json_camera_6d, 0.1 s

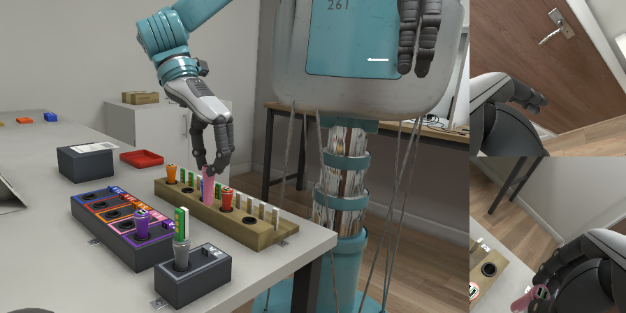R -41 13 567, -4 96 28, 69 23 -69, 14, tips 15 32 124, 25 60 126, 6 62 125. L 207 -112 422, -4 96 28, 39 -24 89, 96, tips 15 12 123, 21 -106 124, 4 -106 125. Base. Camera 313, 4 -96 -28
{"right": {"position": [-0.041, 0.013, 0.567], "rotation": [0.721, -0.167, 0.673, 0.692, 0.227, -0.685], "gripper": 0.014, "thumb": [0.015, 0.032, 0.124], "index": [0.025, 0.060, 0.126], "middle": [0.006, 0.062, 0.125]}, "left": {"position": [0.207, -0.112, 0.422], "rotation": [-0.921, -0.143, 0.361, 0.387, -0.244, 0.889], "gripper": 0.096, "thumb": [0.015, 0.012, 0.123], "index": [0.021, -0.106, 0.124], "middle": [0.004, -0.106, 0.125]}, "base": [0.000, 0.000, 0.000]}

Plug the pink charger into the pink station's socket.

{"right": {"position": [-0.096, 0.013, 0.556], "rotation": [0.721, -0.168, 0.673, 0.693, 0.219, -0.687], "gripper": 0.000, "thumb": [0.019, 0.057, 0.114], "index": [0.021, 0.047, 0.120], "middle": [0.005, 0.049, 0.119]}, "left": {"position": [0.207, -0.112, 0.422], "rotation": [-0.921, -0.143, 0.361, 0.387, -0.244, 0.889], "gripper": 0.096, "thumb": [0.015, 0.012, 0.123], "index": [0.021, -0.106, 0.124], "middle": [0.004, -0.106, 0.125]}, "base": [0.000, 0.000, 0.000]}
